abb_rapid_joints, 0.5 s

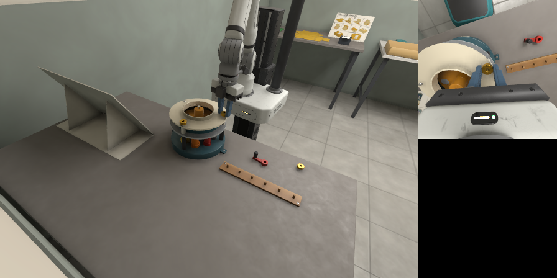R joints -20 8 131 0 41 -155, 405 122 168, 0 0 -100, 10 100 0, 26. Torso joints 485. Base. Camera 993 458 578, -64 -44 -63, -59 80 5
MoveAbsJ [-19.6,8.1,130.9,-0.3,40.8,-154.6], vmax, fine, tool0;
g_MoveTo 25.8;
Set_torso [484.8];
Set_base [0.0,0.0,0.0];

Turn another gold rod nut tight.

MoveAbsJ [-19.6,8.3,130.7,-0.4,41.1,-90.5], vmax, fine, tool0;
g_MoveTo 0.0;
